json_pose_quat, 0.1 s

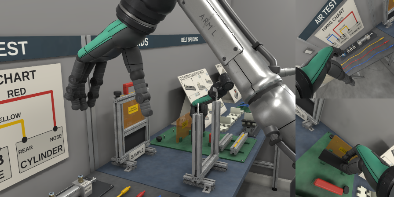R 552 -344 84, 6 0 -100, 100 1 6, 0, tips 15 38 124, 24 53 126, 7 53 125, -10 40 61, -21 40 55. L 381 459 359, 0 0 -100, -100 0 0, 96, tips 15 12 123, 21 -106 124, 4 -106 125, -13 -107 122, -28 -104 102. Base. Camera 105 806 465, 51 -83 -21, -85 -52 -2
{"right": {"position": [0.552, -0.344, 0.084], "rotation": [0.019, 0.702, 0.712, 0.020], "gripper": 0.000, "thumb": [0.015, 0.038, 0.124], "index": [0.024, 0.053, 0.126], "middle": [0.007, 0.053, 0.125], "ring": [-0.010, 0.040, 0.061], "little": [-0.021, 0.040, 0.055]}, "left": {"position": [0.381, 0.459, 0.359], "rotation": [0.001, 0.707, -0.708, -0.001], "gripper": 0.096, "thumb": [0.015, 0.012, 0.123], "index": [0.021, -0.106, 0.124], "middle": [0.004, -0.106, 0.125], "ring": [-0.013, -0.107, 0.122], "little": [-0.028, -0.104, 0.102]}, "base": [0.000, 0.000, 0.000]}

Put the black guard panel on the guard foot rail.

{"right": {"position": [0.546, -0.333, 0.125], "gripper": 0.001, "thumb": [0.017, 0.052, 0.119], "index": [0.022, 0.044, 0.123], "middle": [0.006, 0.047, 0.122], "ring": [-0.010, 0.040, 0.058], "little": [-0.021, 0.040, 0.054]}, "left": {"position": [0.381, 0.460, 0.359]}}
